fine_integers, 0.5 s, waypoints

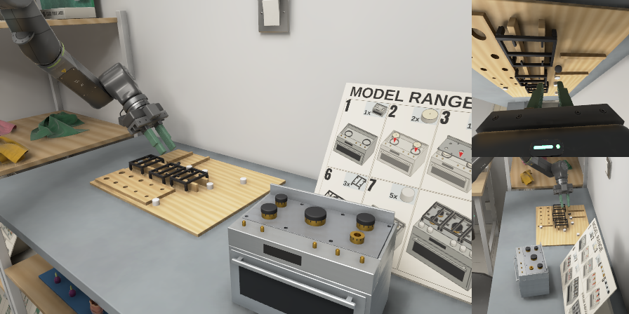R 702 -11 71, -2 -65 -76, 100 -3 0, 27. Base. Camera 5 -650 393, 80 49 -36, 51 -86 -4
70232,-1066,7075,18394,17914,-6808,2727,0,0,0

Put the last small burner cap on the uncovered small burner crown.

71889,438,5276,16583,18552,-6642,2727,-14,3,-2
